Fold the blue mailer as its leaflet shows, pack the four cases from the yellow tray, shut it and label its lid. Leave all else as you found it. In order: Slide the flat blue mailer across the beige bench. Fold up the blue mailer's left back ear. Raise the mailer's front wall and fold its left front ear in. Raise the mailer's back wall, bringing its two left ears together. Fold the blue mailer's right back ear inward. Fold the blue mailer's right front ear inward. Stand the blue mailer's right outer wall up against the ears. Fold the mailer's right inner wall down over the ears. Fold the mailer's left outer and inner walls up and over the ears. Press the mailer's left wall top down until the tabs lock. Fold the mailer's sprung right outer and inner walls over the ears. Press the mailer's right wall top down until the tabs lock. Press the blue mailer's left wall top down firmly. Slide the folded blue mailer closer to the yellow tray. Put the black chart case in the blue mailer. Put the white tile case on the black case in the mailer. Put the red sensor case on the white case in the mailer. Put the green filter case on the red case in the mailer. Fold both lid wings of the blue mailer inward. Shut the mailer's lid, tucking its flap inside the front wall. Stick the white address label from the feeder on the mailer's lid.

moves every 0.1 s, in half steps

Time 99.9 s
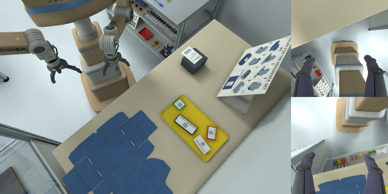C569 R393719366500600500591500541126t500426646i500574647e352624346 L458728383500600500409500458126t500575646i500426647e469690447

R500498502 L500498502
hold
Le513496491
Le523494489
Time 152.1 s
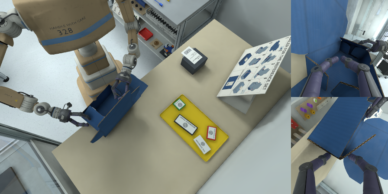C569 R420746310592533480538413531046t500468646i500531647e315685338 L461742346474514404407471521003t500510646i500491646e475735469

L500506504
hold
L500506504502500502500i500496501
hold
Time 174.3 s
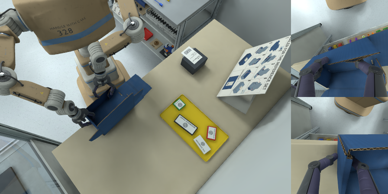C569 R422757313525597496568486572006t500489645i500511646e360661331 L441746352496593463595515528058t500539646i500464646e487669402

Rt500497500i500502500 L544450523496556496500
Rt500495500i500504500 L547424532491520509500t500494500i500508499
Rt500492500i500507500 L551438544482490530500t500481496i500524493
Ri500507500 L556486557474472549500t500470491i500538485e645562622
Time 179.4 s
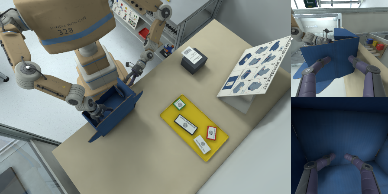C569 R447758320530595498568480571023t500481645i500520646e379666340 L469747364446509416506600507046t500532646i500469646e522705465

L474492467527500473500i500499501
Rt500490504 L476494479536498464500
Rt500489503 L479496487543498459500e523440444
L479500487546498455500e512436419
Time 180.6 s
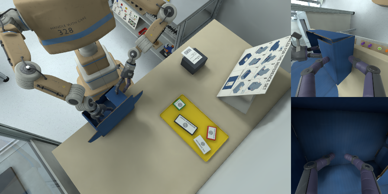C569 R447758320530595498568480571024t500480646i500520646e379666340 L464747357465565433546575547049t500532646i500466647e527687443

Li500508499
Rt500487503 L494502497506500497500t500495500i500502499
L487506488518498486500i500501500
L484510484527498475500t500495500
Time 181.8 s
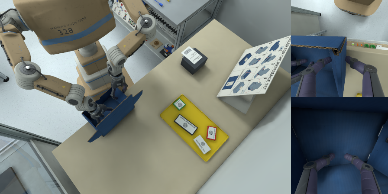C569 R447758320530595498568480571024t500480645i500520646e379666340 L461754354499595469567524570033t500523645i500472645e499673408

L498514502516500484500t500494499i500510499e441480469
L498512502514500488500t500493498i500510498e452484478
Lt500493499i500510498e471492487
Lt500492498i500509498
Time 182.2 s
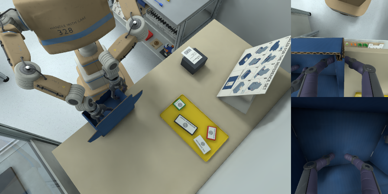C569 R447758320530595498568480571024t500480646i500520646e379666340 L462757355509597479568509572021t500519644i500481644e490669403

Lt500494499i500505499
Lt500497500i500501500
R494496501t500500502i500496500 Lt500491498i500507499
R494448499t500503501 L500502502495500505500t500487495i500513496
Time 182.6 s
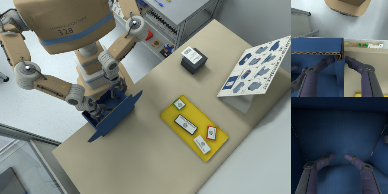C569 R447757320530595499568480571025t500478647i500520646e379666339 L462757355510597479568509572020t500518645i500481645e490669403

R495400495504500498500t500507499 L501500506491500509500t500486495i500516495
R498378500506504497500t500509499i500496501 L503500508489500511500t500486495i500519494
R505392509519512496500t500507499i500496500 L503498510488502513500i500521493
R520434518541526491500t500505500i500496500 L503498510491500511500t500486495i500523491
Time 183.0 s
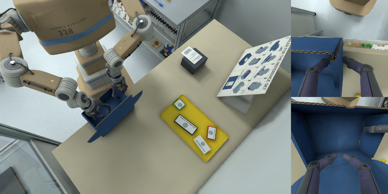C569 R447736320532595504570474566011t500487646i500515647e375653338 L463757355503596472568519571017t500514644i500480646e498670407

R533468526560538485500t500502499i500498499 L503498506491500511500t500485494i500525489
R535488528566544484500t500508496i500487495 L503496506491500509500i500524490
R535496530566544484500t500501500i500498500 L503496506493500507500t500492497i500516494
R534498534567542482500t500507497i500489496 L501498506
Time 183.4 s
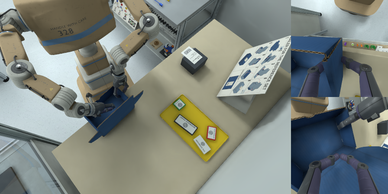C569 R456731326548581533580444522000t500493644i500508644e378662339 L463757356497594467566527570009t500511643i500485645e504671411

R534500534567544482500t500513494i500482491 L502498504500500498500
R532502534565544481500t500499501i500500501e480572496 L498500502507500493500t500491497i500515494
R532502536567544482500t500495502i500504502e468582498 L496502500511500489500
R532500536565544481500i500504502e464592502 L496502500514500488500
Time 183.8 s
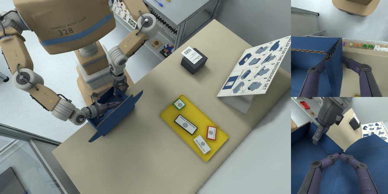C569 R465731334570552548570437466000t500492645i500508645e374677338 L464757356501596471567521571009t500511644i500485645e501670409

R536510538562542483500e466600516 L496504502511500489500t500489495i500519492
R541528543554536484500e484598534 L498504502t500486494i500523490
R537536541540526489500 Lt500483491i500526487
R521520525517514494500 Lt500480490i500529485
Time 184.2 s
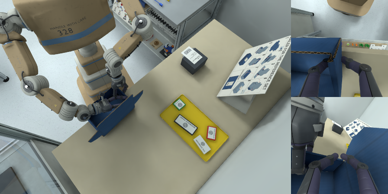C569 R473736341586526543550454427004t500489646i500510646e369697344 L464757356506597475568514572005t500510644i500488644e496669406

Lt500479488i500529483
Lt500479488i500530482
hold
R498500502500500500500 Lt500485492i500525487
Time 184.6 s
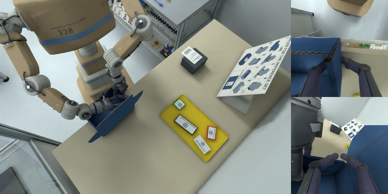C569 R474737342588524542548454425004t500489646i500510646e369699345 L464757356506597475568514572003t500508643i500489644e496670406

R498512502 Lt500490496i500517493
R500518502500498500500 Lt500495498i500510496
R498516502 Lt500498500i500506499
R498512502 Lt500499500i500503499
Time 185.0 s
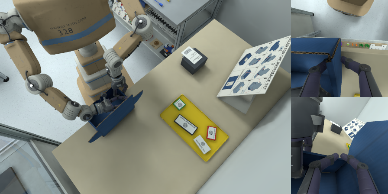C569 R474740342587524543549454426003t500490645i500510646e372698346 L463757356506597475568514572005t500509644i500488644e496670406

R498516502t500499501 Lt500500501i500502499
R498518502 Lt500501501i500501500
Rt500495502 Lt500499500i500502500
Rt500493503 Li500501501
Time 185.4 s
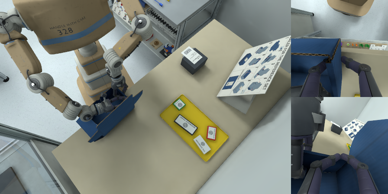C569 R474741342587523543549454425000t500495643i500510646e374697347 L463758356505597475568514572007t500511645i500487645e496670406

Rt500491504 Li500501500
Rt500490504
Rt500489505
Rt500488505 Lt500499500
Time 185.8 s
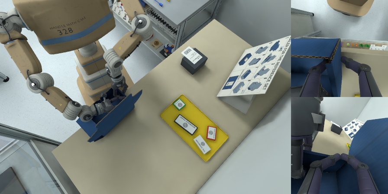C569 R474741342587523543549454425000t500495644i500510646e374697347 L463758356505597475568514572007t500511645i500487645e496670406

R496508502t500476504i500509500 Li500501500
R496494502t500472504i500511500 Lt500499500i500501500
R486476496491496505500t500471503 Lt500502500i500498500
R460458479477488507500t500475502 Lt500504500i500496500
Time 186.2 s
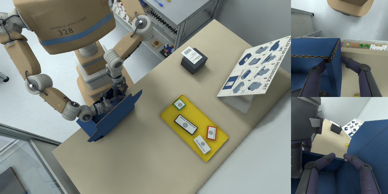C569 R474738341587525543550453427027t500476647i500519646e371697345 L464758356505597476568514572008t500511645i500486646e496670406

R438454464460478511500t500485501 Lt500508500i500493500
R432468464444468518500t500506500 Lt500508501
R432482466435464521500t500514499 L498496502502500498500t500506501i500496501
R433490468431462522500t500514499 L498494502507498493500
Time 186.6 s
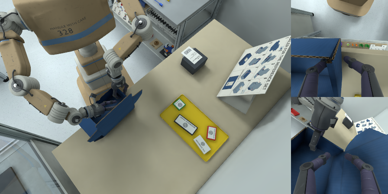C569 R460733332574551544567438460034t500470647i500521646e365682335 L463758356506597476568514572023t500520646i500480646e496670406

R431492468431462524500t500508499 L496492502509498491500e458486479
R431494468433462524500 Lt500501500
R429494467429462524500 L500496500502500498500
R433494470429462524500
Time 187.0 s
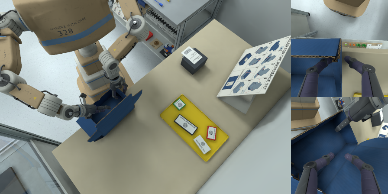C569 R445733324553581527581443514026t500478646i500521646e360667331 L463757356510598481568507573025t500521646i500479647e491668403

R433494470431462524500 L500498504
R433496470431462522500
R433498470433464522500e474460497
R433496470433464522500e480464500
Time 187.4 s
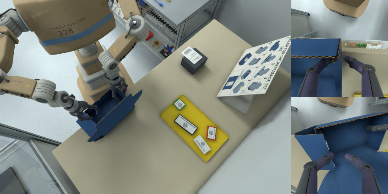C569 R430733315535593492577476559026t500478646i500521646e353657330 L463757356510598481568507573026t500521646i500479647e490668403

R446504476443468519500e486476500
R474524485468482512500e500504500
R499546492
R513578491
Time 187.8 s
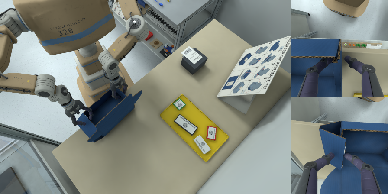C569 R423738310530592473568500573026t500478646i500521646e352657330 L463757356510598481568507573026t500521646i500479647e490668403

R515582492
R506548499i500499500
Rt500504499i500496499
Rt500508497i500489497 Lt500496499
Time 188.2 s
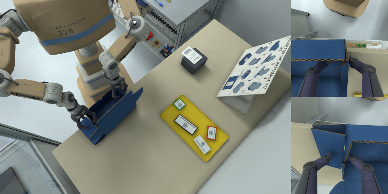C569 R425750308529592472568500573027t500477646i500521646e355664330 L463757356510598481568507573028t500524646i500479647e490668403

Rt500511496i500485495
Rt500507498i500490497
Rt500503500i500496499
R502498504t500500501i500500501 L504498504
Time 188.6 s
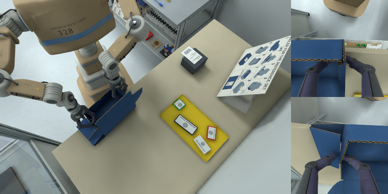C569 R425750308529592473568500573010t500485644i500512644e354664330 L463757356510598481568507573025t500521646i500479647e490668403

R504498504t500499501i500501501
Ri500501501
Rt500496501i500506501 Lt500501500
hold
